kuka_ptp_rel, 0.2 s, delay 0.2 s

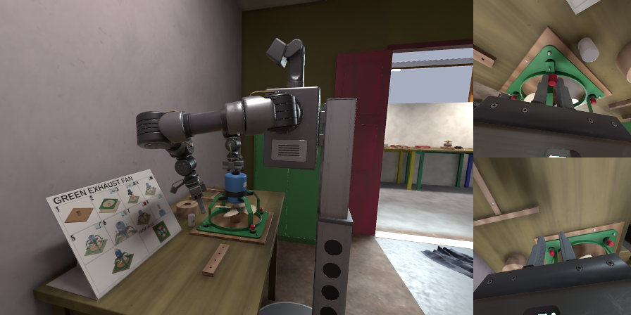R joints 93 35 -113 127 -68 -9 83, 398 -215 141, -2 7 -100, -99 -11 1, 27. L joints 83 23 -106 105 -65 6 25, 409 115 96, -27 -19 -95, 57 -82 0, 17. Torso joints 790. Base. Camera -50 950 459, 34 -93 -14, -94 -34 0

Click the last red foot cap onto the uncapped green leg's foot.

R: PTP_REL {A1 -0.04, A2 0.09, A3 -0.02, A4 -0.01, A5 0.04, A6 -0.04, A7 -0.11}
L: PTP_REL {A1 -2.44, A2 0.79, A3 1.32, A4 -0.05, A5 0.10, A6 -2.59, A7 2.62}
L: GRIP(0.0)
